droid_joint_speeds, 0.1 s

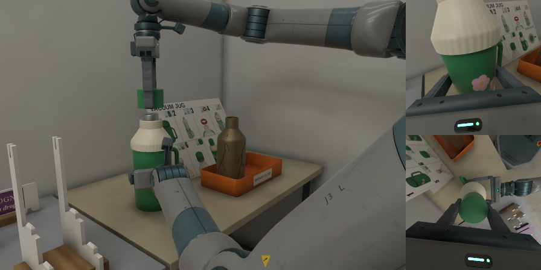R joints 99 35 -90 82 96 -96 -155, 692 -241 303, 0 -1 -100, -37 93 0, 70. L joints 35 -2 -53 76 -153 23 -1, 705 -259 91, 59 -77 -24, -80 -61 0, 109. Torso joints 733. Camera 295 502 387, 31 -93 -21, -95 -31 0

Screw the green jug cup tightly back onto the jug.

[-0.12, 0.02, -0.04, 0.05, -0.08, 0.12, 0.02, 0.53, 0.00, 0.00, 0.00, 0.00, 0.00, 0.00, 0.00, 0.23, 0.000]
